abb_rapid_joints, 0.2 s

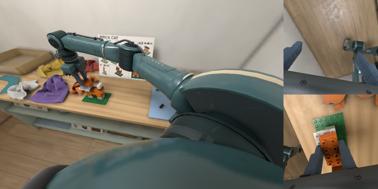R joints 89 10 -78 44 81 -97 -2, 618 -113 130, 0 -1 -100, 58 -81 0, 31. L joints 19 103 -6 107 106 -99 16, 336 469 225, 0 0 -100, 0 -100 0, 110. Torso joints 354. Base. Head -44 46. Camera 87 -56 463, 50 -48 -72, -69 -72 0
T_ROB_R: MoveAbsJ [88.6,9.5,-78.4,43.9,80.5,-97.1,-2.0], vmax, fine, tool0;
T_ROB_R: g_MoveTo 30.6;
T_ROB_L: MoveAbsJ [19.1,103.1,-5.7,107.5,106.1,-99.1,15.9], vmax, fine, tool0;
T_ROB_L: g_MoveTo 110.0;
Set_torso [354.2];
Set_base [0.0,0.0,0.0];
Set_head [-43.9,46.2];

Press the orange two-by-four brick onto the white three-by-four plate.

T_ROB_R: MoveAbsJ [88.2,9.0,-78.5,43.1,80.2,-96.6,-1.9], vmax, fine, tool0;
T_ROB_R: g_MoveTo 0.6;
Set_base [0.2,0.1,0.0];
Set_head [-43.8,46.2];
